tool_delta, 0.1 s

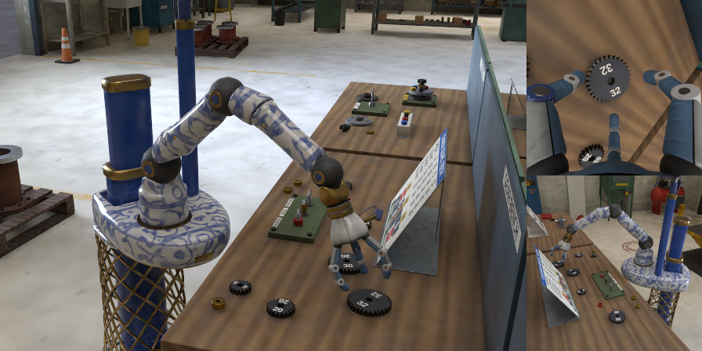R 240 717 1188, 36 89 -28, -12 -25 -96, 93, tips 0 -54 147, 47 27 147, -47 27 147. Base. Camera 1648, 0 37 93, 100 -1 0

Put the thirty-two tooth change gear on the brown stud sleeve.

R495497512499500505501t500500500i500500500m500500500 B500500500
